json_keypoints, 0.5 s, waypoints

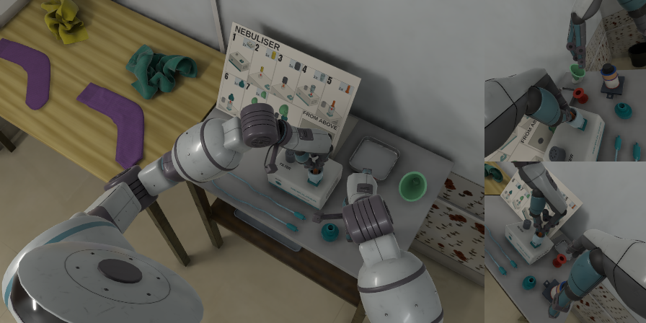R 635 -13 1003, 0 0 -100, 82 58 0, 119, tips 21 -14 152, 30 130 154, 6 130 155. L 671 153 965, 7 -5 -100, -86 50 -9, 0, tips 21 -49 154, 25 -64 155, 9 -54 88. Base. Camera 170 -289 2220, 26 41 -88, 74 -66 -9
{"right": {"points": [634.6, -13.5, 1122.5, 578.0, -53.5, 1002.4, 691.7, 26.5, 1002.7], "thumb": [21.3, -13.6, 151.9], "index": [29.9, 129.6, 153.6], "middle": [5.8, 130.3, 154.5]}, "left": {"points": [662.2, 158.9, 1084.7, 662.4, 158.1, 964.3, 679.7, 148.1, 966.1], "thumb": [21.1, -48.6, 153.8], "index": [25.1, -63.9, 154.9], "middle": [8.9, -54.2, 88.4]}, "base": [0.0, 0.0, 0.000]}

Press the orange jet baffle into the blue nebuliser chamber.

{"right": {"points": [637.5, -13.0, 1121.4, 580.6, -52.8, 1001.5, 694.4, 27.0, 1001.4]}, "left": {"points": [665.3, 158.7, 1078.3, 663.4, 158.8, 957.9, 680.9, 148.6, 959.3], "thumb": [21.1, -43.0, 153.2], "index": [23.6, -72.4, 154.9], "middle": [8.9, -54.2, 92.1]}, "base": [0.2, 0.1, 0.000]}
